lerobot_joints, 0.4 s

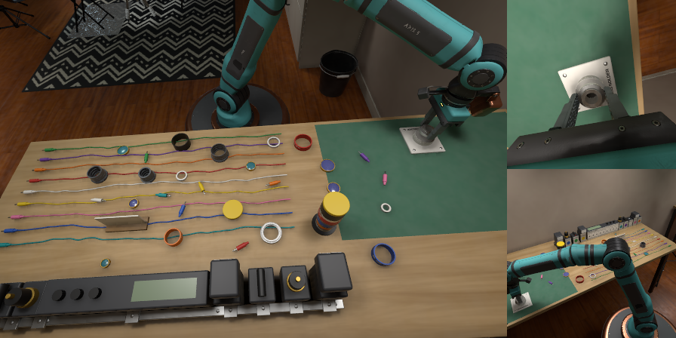R joints -61 20 89 0 71 -30, 443 682 815, 0 0 -100, -100 -1 0, 46. Base. Camera 961 160 1432, -52 -5 -85, -2 100 -5
{"j1.pos": -60.7, "j2.pos": 20.1, "j3.pos": 89.4, "j4.pos": 0.0, "j5.pos": 70.6, "j6.pos": -30.1, "grip.pos": 42, "forward.pos": 0.0, "left.pos": 0.0, "turn_left.pos": 0.0}

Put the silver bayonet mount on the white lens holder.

{"j1.pos": -60.7, "j2.pos": 20.0, "j3.pos": 89.6, "j4.pos": 0.0, "j5.pos": 70.3, "j6.pos": -30.1, "grip.pos": 33, "forward.pos": -0.1, "left.pos": -0.1, "turn_left.pos": 0.0}
